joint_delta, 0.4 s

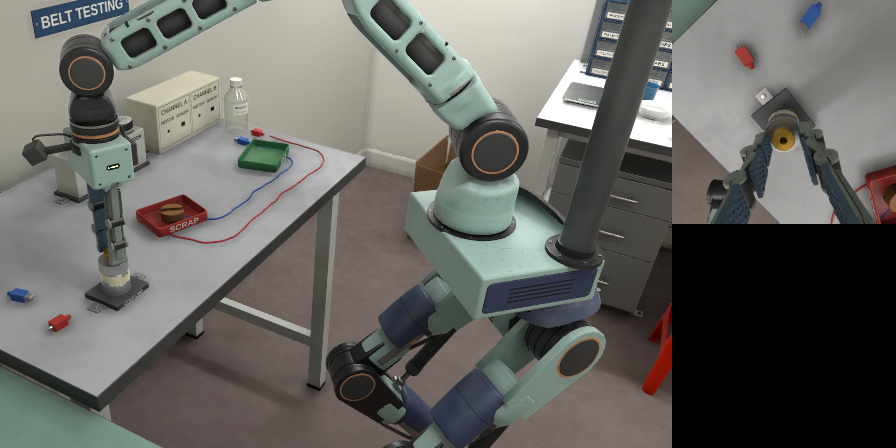R joints 16 41 15 77 -11 63 -22, 612 -69 92, 0 0 -100, 38 -93 0, 33. Torso joints 221. Base. Camera 576 816 659, -30 -80 -52, -95 31 6

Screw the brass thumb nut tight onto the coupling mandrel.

R562516602498423514066500 B500500500
